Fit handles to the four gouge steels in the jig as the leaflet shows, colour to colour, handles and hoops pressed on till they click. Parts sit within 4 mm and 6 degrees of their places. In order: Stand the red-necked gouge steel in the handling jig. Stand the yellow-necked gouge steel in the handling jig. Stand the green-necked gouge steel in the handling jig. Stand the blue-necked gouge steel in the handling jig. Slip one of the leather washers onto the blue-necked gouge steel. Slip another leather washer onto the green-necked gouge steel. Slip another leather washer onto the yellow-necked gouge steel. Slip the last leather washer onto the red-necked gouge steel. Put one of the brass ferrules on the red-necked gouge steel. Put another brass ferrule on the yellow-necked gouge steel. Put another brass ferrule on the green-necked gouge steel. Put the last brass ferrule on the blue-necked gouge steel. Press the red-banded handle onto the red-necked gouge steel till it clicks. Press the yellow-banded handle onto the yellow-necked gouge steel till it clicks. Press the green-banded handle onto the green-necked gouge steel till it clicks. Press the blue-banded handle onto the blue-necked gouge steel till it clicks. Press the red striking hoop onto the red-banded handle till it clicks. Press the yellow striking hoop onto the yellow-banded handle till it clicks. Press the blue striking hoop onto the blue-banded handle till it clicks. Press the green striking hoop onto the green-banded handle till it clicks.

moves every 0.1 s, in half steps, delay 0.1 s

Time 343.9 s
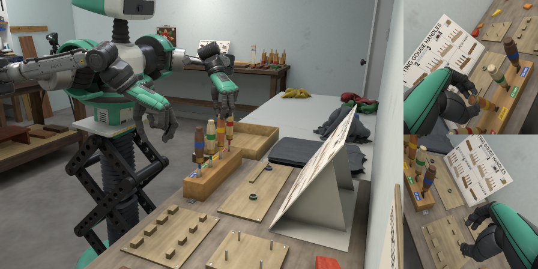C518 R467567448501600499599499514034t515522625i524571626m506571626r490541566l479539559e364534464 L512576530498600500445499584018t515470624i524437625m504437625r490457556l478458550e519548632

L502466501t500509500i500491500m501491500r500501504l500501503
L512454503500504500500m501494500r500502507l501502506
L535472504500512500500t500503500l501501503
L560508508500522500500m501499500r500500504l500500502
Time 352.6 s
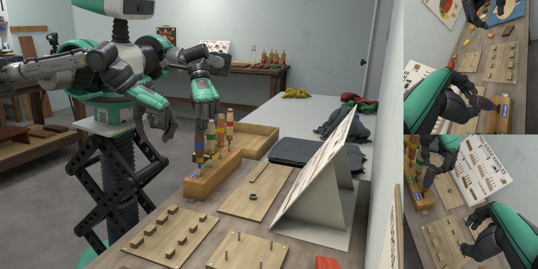C518 R467567448501600499599499514034t515522625i524571626m506571626r490541566l479539559e364534464 L494575494500600501477499597017t515469624i524437626m506437625r490460565l479461559e512543598

L500514500t504469486i497518493m499516492r500500497l501499497
L500520500t504468486i497519493r500500497l501500497
L500528500t504469486i497518493m500515493r500500497l500500498
L500530500i497517494m501515494r500500497l500500498
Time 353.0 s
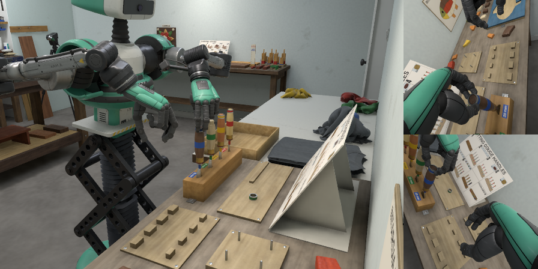C518 R467566449501600499599499514034t515522625i524571626m506571626r490541566l479539559e364534464 L494576494501600500477500597015t515468624i524438625m505438624r490460561l479461555e512544598

L502524501t503470487m501513495l500500498
L501518503504500502500t503469487i497516494r500499497l500499498
L501508503
L502504501
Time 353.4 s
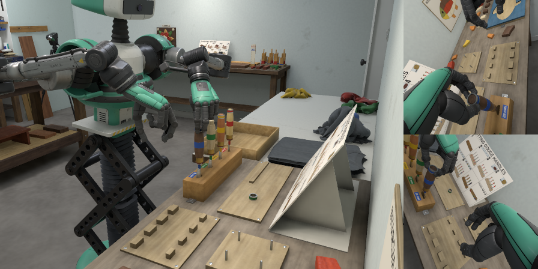C518 R467567448501600499599499514034t515522625i524571626m506571626r490541566l479539559e364534464 L494576494500600501477499597016t516469624i524438625m506439623r490459557l479460552e512544598

L502504501t503470487r499499499l500499499
hold
Lt502471488i497515495r500499499l500499499
hold
L500502500
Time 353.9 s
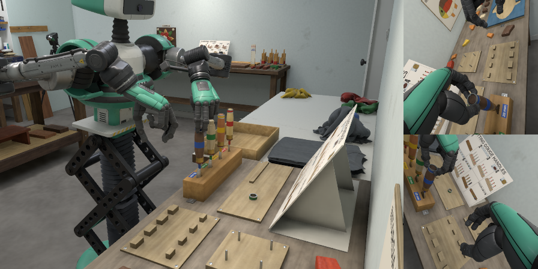C518 R467567448501600499599499514034t515522625i524571626m506571626r490541566l479539559e364534464 L494576495500600501477499597016t516469624i524437625m506438624r490458556l478458551e512544598

L500494500t502472489r499499500
L500488500i498515495m500513495
L500484500t502473490
L500486500i498514495m499513495
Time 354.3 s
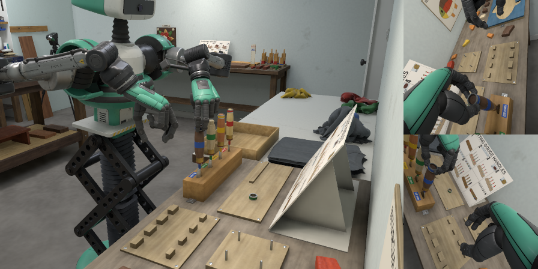C518 R467567448501600499599499514034t515522625i524571626m506571626r490541566l479539559e364534464 L494574494500600501477499597016t516469624i525438625m507438624r489457556l478458551e512543598

Lt502477492i497512496m499511495
Lt502478492i497511496
Lt502479493m500510496
hold
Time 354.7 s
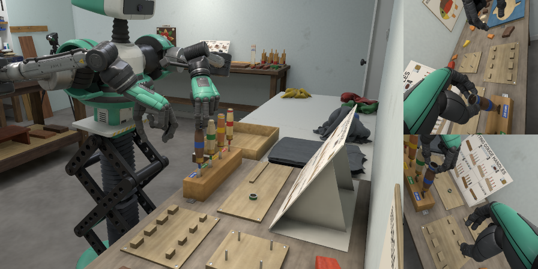C518 R467567448501600499599499514034t515522625i524571626m506571626r490541566l479539559e364534464 L494573494500600502477498597016t516469624i524437625m506438624r489457556l478458551e512543597

L499494502t502476492i497512496m500511496
L499488502
L499482502
L500482500e500484500
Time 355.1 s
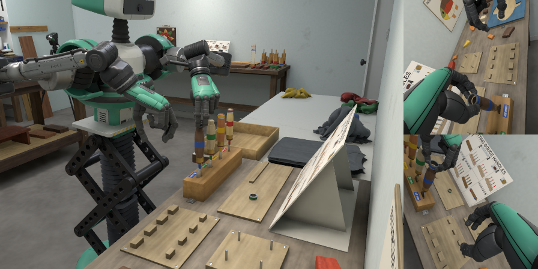C518 R467567448501600499599499514034t515522625i524571626m506571626r490541566l479539559e364534464 L494571495500600502477498597016t516469624i524437625m506438625r489457556l478458551e512542597

L500486500t502478492m500511495
hold
hold
hold
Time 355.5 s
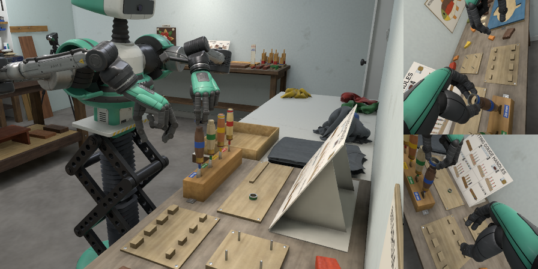C518 R467567448501600499599499514034t515522625i524571626m506571626r490541566l479539559e364534464 L494570495500600502477498597016t516469624i524437625m506438625r489457556l478458551e512540597

L500508500498500499500
L499518502496500498500
L499518502
L499514502
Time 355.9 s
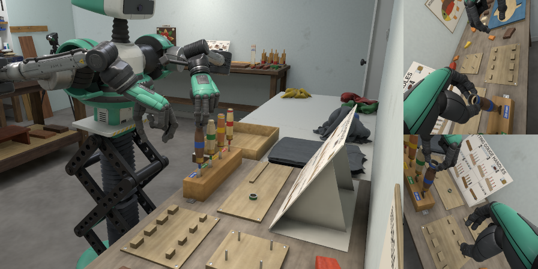C518 R467567448501600499599499514034t515522625i524571626m506571626r490541566l479539559e364534464 L494572495500600500477500597016t516469624i524437625m506438625r489457556l478458551e513542598

L500510500t500478492i499511496
L500510500
hold
hold
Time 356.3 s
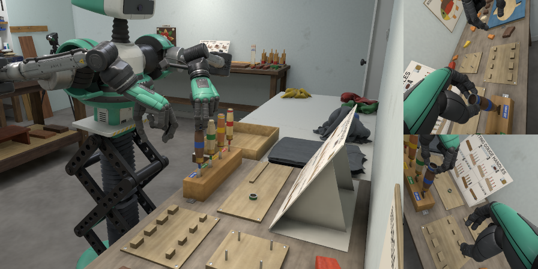C518 R467567448501600499599499514034t515522625i524571626m506571626r490541566l479539559e364534464 L494574495501600500477500597016t516469624i525438625m506438625r489457556l478458551e513543598

hold
hold
L500504500t501483495i498508498m500509496
L500508500t500494499i499503500m500503499
L499504502t500501500i500499500m500499500
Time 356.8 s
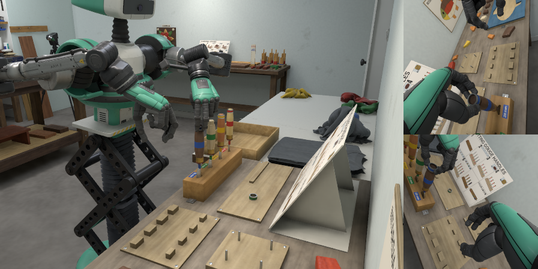C518 R467567448501600499599499514034t515522625i524571626m506571626r490541566l479539559e364534464 L494575495501600500477500597017t516470625i525437626m506438625r489457556l478458551e513543599

L499496502t500501500m500499500
L500492500t500501500i500498500m500498500
L500496500t500502500i500498500m500498500
Lt500503500i500497500m500497500
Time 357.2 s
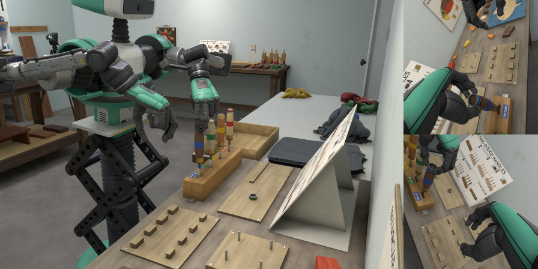C518 R467567448501600499599499514034t515522625i524571626m506571626r490541566l479539559e364534464 L494575495501600500477500597022t516472625i525435626m506435625r489457556l478458551e513543598

hold
Lt500494500i499504500m501502501r501503510l501503509
Li499506500m501504501
Lt500494499i499506500m501505500r500501508
